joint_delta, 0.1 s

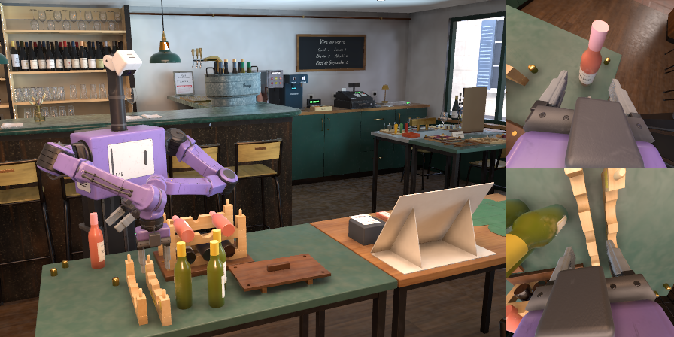R joints 106 31 55 71 89 83 -147, 612 -232 918, 1 0 -100, -42 -91 0, 61. L joints 53 26 94 128 -110 -50 13, 246 -160 943, -11 -83 -54, -99 14 0, 80. Torso joints 760. Base. Camera 1741 -942 1507, -69 69 -22, 71 70 -2

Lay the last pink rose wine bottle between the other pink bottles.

L479453481451461511500500 B500500500
